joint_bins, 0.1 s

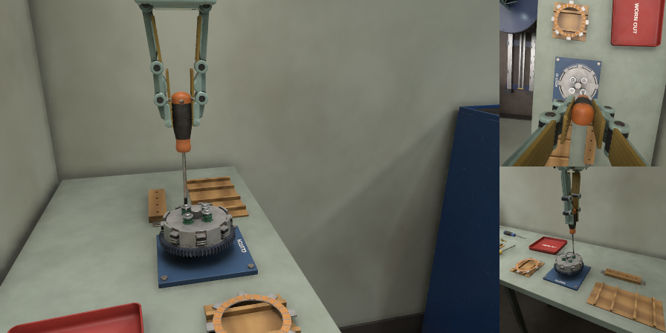R joints 1 34 96 0 50 -129, 818 -16 271, 0 0 -100, 80 61 0, 31. Torso joints 153. Base. Camera 429 524 395, 42 -85 -32, -90 -44 0

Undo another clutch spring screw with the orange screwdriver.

128 128 128 127 128 98 31 128 128 128 128
